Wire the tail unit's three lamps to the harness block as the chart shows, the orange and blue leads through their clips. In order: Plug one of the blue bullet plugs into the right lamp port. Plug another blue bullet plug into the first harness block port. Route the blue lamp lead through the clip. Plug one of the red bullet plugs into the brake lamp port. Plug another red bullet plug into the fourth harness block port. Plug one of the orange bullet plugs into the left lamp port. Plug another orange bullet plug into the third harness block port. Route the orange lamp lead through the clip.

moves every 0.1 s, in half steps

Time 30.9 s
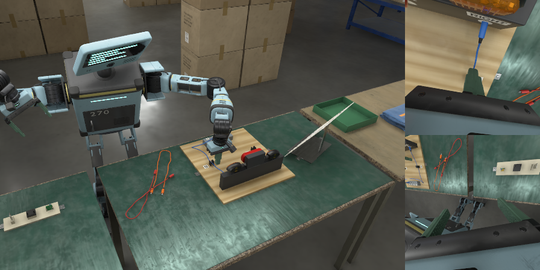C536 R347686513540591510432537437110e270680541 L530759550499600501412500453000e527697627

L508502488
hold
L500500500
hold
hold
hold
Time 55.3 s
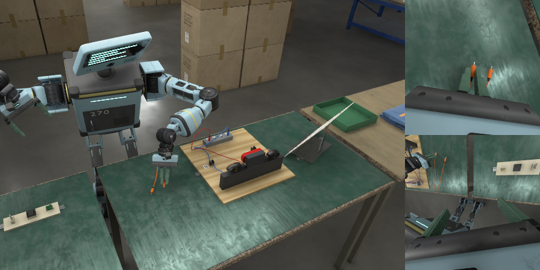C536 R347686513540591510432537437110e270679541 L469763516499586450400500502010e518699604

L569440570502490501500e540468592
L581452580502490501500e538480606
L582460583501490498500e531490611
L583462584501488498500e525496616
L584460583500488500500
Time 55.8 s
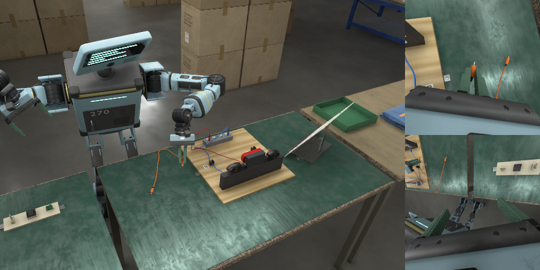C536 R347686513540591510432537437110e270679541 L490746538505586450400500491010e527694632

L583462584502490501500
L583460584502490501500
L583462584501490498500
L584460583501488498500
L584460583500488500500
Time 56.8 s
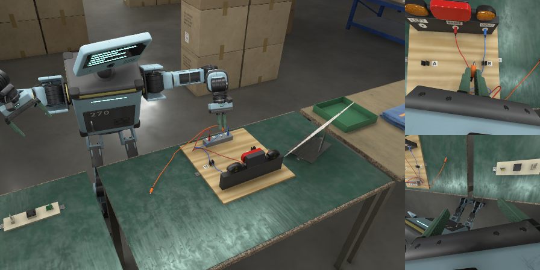C536 R347686513540591510432537437110e271680540 L535729580514586452404500472010e519703681

L614532521500490500500
L612552504501490498500
L607564489501488498500
L600568478501488498500
L599572474500488497500
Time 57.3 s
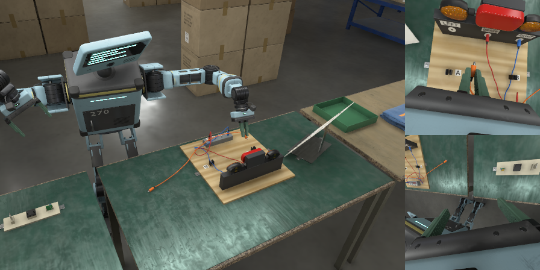C536 R347686513540591510432537437110e270680540 L568742582518587454408499462010e522701675

L597572473498488499500
L588566470498490499500
L578556464500490497500
L562546458501492498500
L546536455501494498500
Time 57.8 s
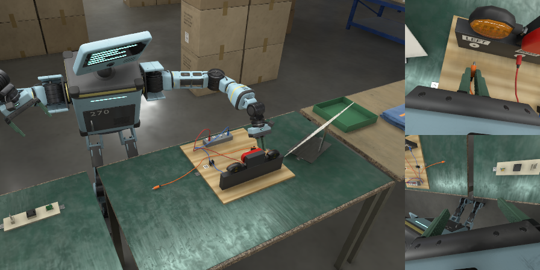C536 R347686513540591510432537437110e270680541 L591758573523587456411500454010e527700655

L527524462
L513514472
L505506485
hold
hold
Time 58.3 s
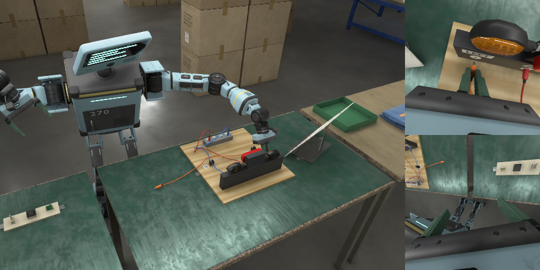C536 R347686513540591510432537437110e270680540 L595761568524587456412500452010e528701646

hold
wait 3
L507502492496500499500
L510504485494500498500
L509504484e500496482
L509500484498500499500
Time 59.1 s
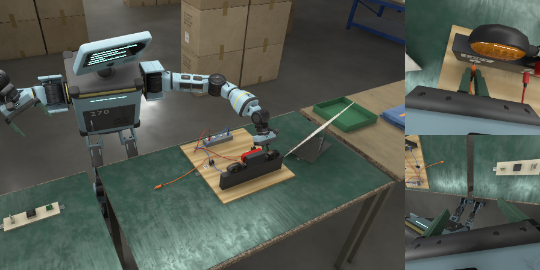C536 R347686513540591510432537437110e270680540 L596762566525585454412500452010e528701644

L510498482
L513500479
L515498476
L516498472
hold
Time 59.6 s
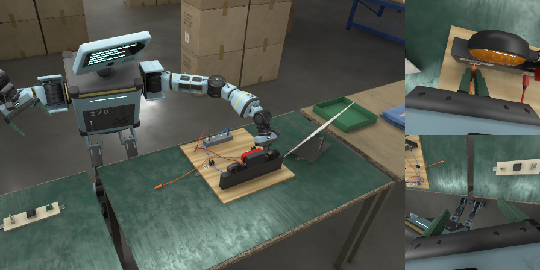C536 R347686514540591510432537436110e271680540 L597762564523587456412499453010e528701638

L517498475
hold
hold
hold
L510496482500498500500
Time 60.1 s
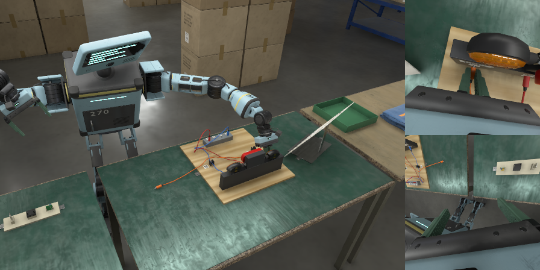C536 R347686514540591510432537436110e271680540 L597762563523587456412500453010e528701637

L506496487507498504500
L503496490510498503500
L503498490507498504500
L505498485503498503500
L507498480
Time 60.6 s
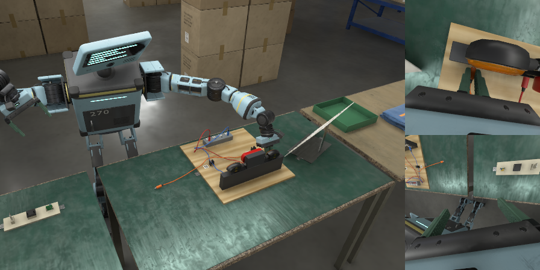C536 R347686513540591510432537437110e271680540 L597762563518592465412499452010e527701630

L510500477
L508500478
hold
hold
L508500481
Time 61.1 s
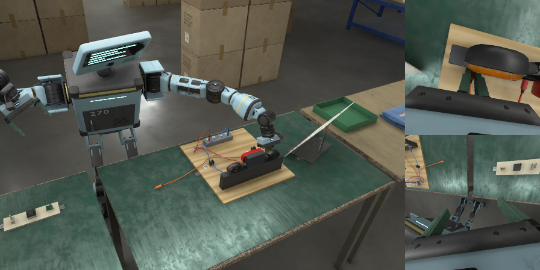C536 R347686513540591510432537436110e271680540 L598762562518592466412499452010e526702626

L508500481495500496500
hold
L507500482
L503500490
L498500499
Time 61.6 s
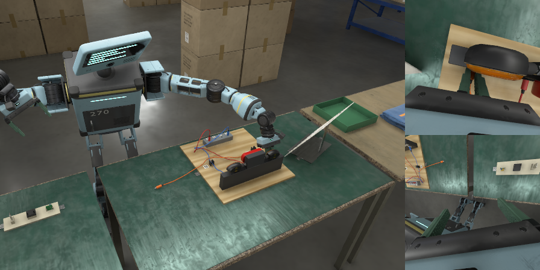C536 R347686513540591510432537437110e271680540 L598762562518592466412500452010e527701627

L497500500
hold
hold
L497498497500500500516
hold
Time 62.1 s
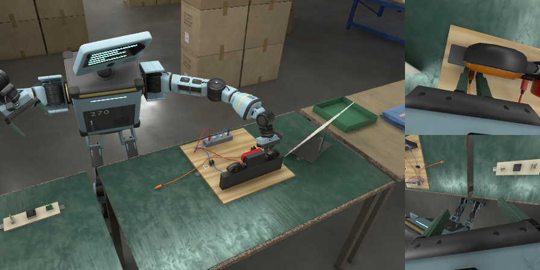C536 R347686513540591510432537437110e271680540 L597762562520591465412500452024e527701630

L499500502
hold
L499498502
L496484505
L487470510502498501500
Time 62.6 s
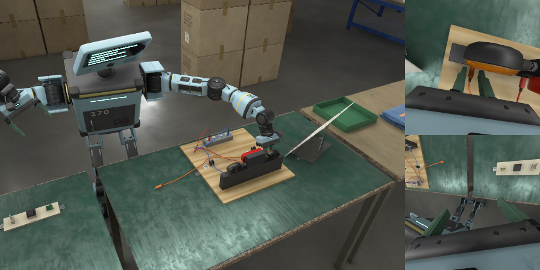C536 R347686513540591510432537437110e271680540 L597760563520591465413500452026e527700632

L458458506506488505500
Re500500500 L425454499515478510500e502462538
L399470482521466515500e499466510
L385492468523458520500e495476478
L378506461523456522500e494478455
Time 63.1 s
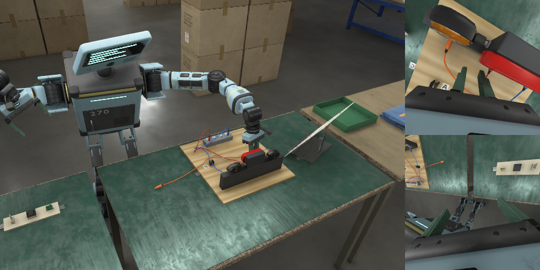C536 R347686513540591510432537437110e270679541 L573752559515598484429499429026e528692637

L378506461523456525503
L378504461522456527500
L376506460518456528500
L376506460515458529500e487496447
L378506461514458530500e487494454
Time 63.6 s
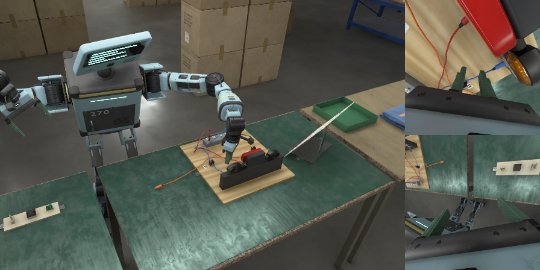C536 R347686513540591510432537437110e271680540 L543754550495600502460500408029e525690623

L378504458510456532500e488500458
L378504458507456532500e492506467
L379504460505456531500e494510476
L378504458501456533503e497508482
L378506458500456534500
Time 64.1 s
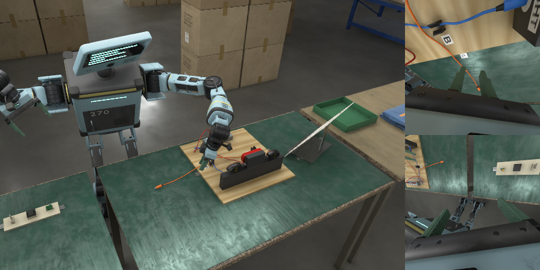C536 R347686513540591510432537437110e271680540 L506755538463593498504500400032e523690615

L379504457495456533500
L379504457493456533500
L380504458491456532500e502512501
L385506459488458529500
L393512461488460526500
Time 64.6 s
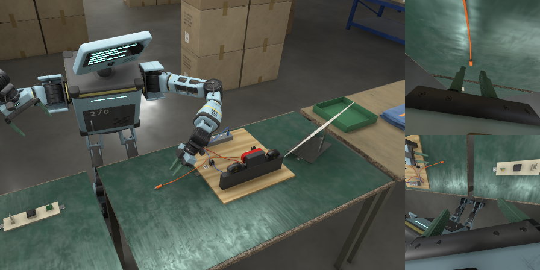C536 R347686513540591510432537437110e270679541 L474757527444579474542500409032e523694614

L418528469489466522500
L446538480489474516500
L474538491492486509500
L493528496
L500514497
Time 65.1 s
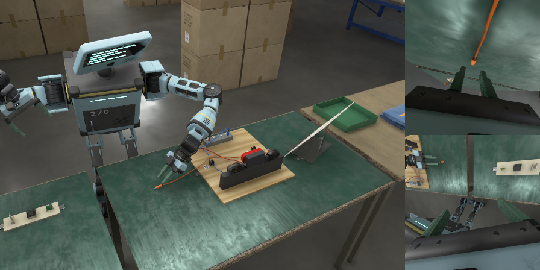C536 R347686513540591510432537437110e270680541 L464765523441571461556501417032e522700613

hold
L500502500
hold
hold
hold
L491516495500500500496
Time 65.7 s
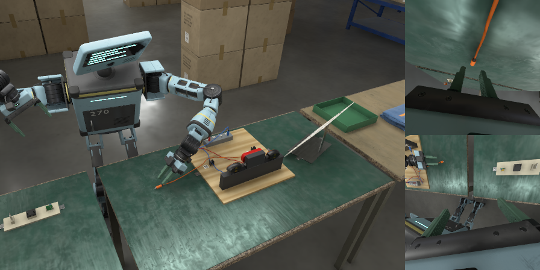C536 R347686513540591510432537437110e270680541 L464765523441571461556500417032e522701613

L484532491500500500495e491508479
L485534493
L494526495498500499495
L498516499
L500508500500500500478
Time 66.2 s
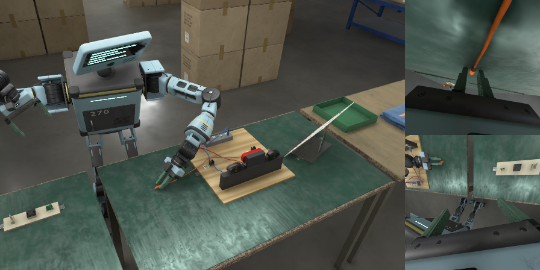C536 R347686513540591510432537437110e270680541 L461772522442571461556500417022e521703609

L500502500
hold
hold
L500498500
L500482500
L500460500498502499500
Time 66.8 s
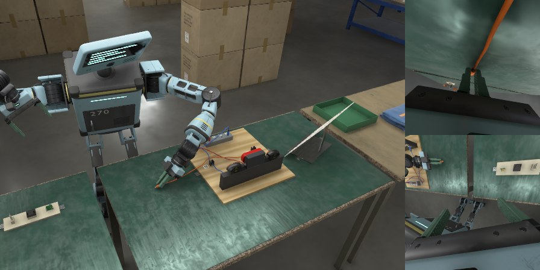C536 R347686513540591510432537437110e270680541 L461770522441571461556500417010e521703610

L500428500493514486500
L502402501487528473500e500434503
L508386509482536463500e501424511
L518390526479540461500e502430528
L542414552478540461500
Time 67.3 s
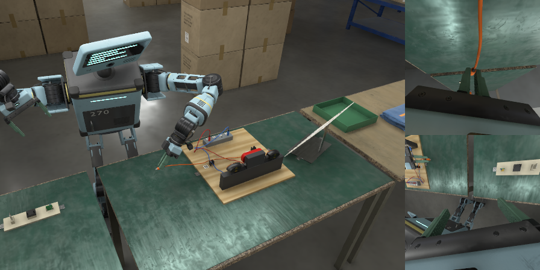C536 R347686513540591510432537437110e271680540 L464743526453580464526473407010e522686614

L564452582480540459500
L576472596480542459500
L579488602480542459500
L579492602480542459500
L579492602480542459500e504534625
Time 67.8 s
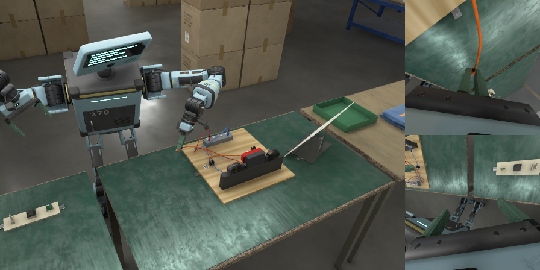C536 R347686513540591510432537437110e271680540 L483737549470587462481455413010e527688643

L579492602480540459500
L579494602480540459500
L580494603480542459500
L582492601480542459500
L579492602480540459500
